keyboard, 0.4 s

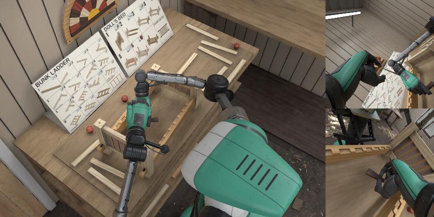R -74 1224 790, 1 100 -3, 8 -3 -100, 3, tips 18 34 106, 18 58 108, 6 44 64, -10 41 58, -22 41 52. L -89 963 680, -19 65 74, -23 70 -68, 16, tips 15 -25 124, 15 -68 126, 6 -44 74, -10 -40 66, -22 -39 60. Base. Camera 1320, 0 82 58, 100 0 0

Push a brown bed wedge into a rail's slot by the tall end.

R> a13 r53 s10 k8 e23 l3 x3 L> a3 f22 w25 i1 q1 l3 x1
